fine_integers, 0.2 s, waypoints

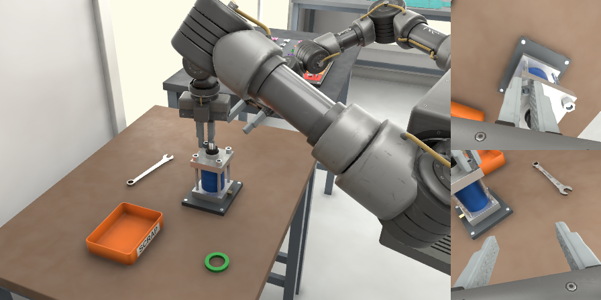R 617 -62 101, 22 83 -50, 97 -26 0, 70. L 585 110 132, 0 0 -100, -88 -47 0, 12. Base. Camera -3 776 658, 53 -67 -53, -78 -62 0
61675,-6155,10086,-18206,-14025,-10474,7000,58504,10984,13173,-26910,16204,73,1202,0,0,0

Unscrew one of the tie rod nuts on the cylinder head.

61635,-6172,10078,-18201,-14024,-10480,7000,58553,10957,13229,-30121,8954,75,0,-13,0,2
